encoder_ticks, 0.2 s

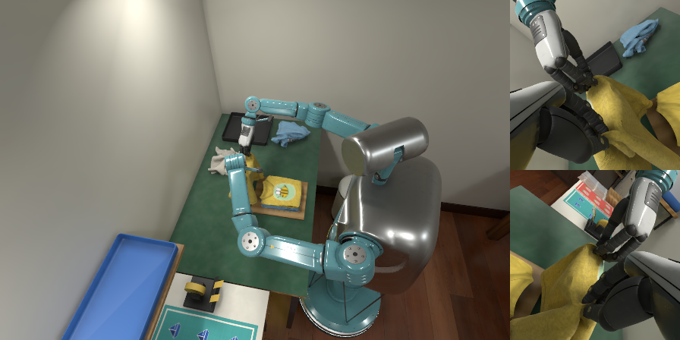R joints 91 23 -68 49 106 -85 -65, 605 -149 236, -1 0 -100, 1 100 0, 0, tips 14 44 123, 22 55 125, 4 55 125. L joints 83 11 -63 74 71 -72 -4, 573 -30 238, 0 0 -100, -50 87 0, 0, tips 15 -41 123, 23 -55 124, 5 -56 124. Torso joints 298. Base. Camera 164 594 1195, 30 -54 -78, -90 -43 -5
3081,2311,1273,2601,3256,1084,1304,0,14,44,123,22,55,125,4,55,125,2994,2175,1337,2893,2856,1231,2002,0,15,-41,123,23,-55,124,5,-56,124,298,0,0,2048

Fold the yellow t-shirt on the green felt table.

3063,2340,1273,2658,3254,1099,1327,0,20,73,107,19,33,114,5,45,120,2989,2189,1317,2924,2855,1244,2026,0,19,-73,106,20,-35,115,5,-47,120,299,0,0,2048
